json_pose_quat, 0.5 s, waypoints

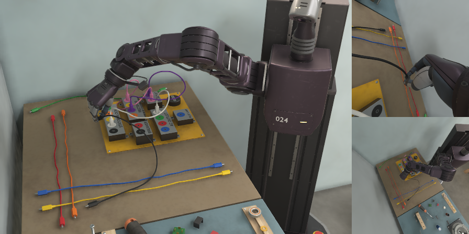R 265 -553 126, -12 -26 -96, 88 -47 2, 2, tips 12 30 104, 13 51 105, 5 38 52, -8 36 47, -18 35 43. Base. Camera 1254 -65 829, -81 -21 -55, -24 97 -1
{"arm": {"position": [0.265, -0.553, 0.126], "rotation": [0.084, 0.849, 0.508, -0.120], "gripper": 0.002, "thumb": [0.012, 0.030, 0.104], "index": [0.013, 0.051, 0.105], "middle": [0.005, 0.038, 0.052], "ring": [-0.008, 0.036, 0.047], "little": [-0.018, 0.035, 0.043]}, "base": [0.000, 0.000, 0.000]}

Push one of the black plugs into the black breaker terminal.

{"arm": {"position": [0.223, -0.506, 0.166], "rotation": [-0.043, 0.917, 0.380, 0.110], "gripper": 0.000, "thumb": [0.012, 0.040, 0.100], "index": [0.015, 0.039, 0.101], "ring": [-0.009, 0.035, 0.047]}}
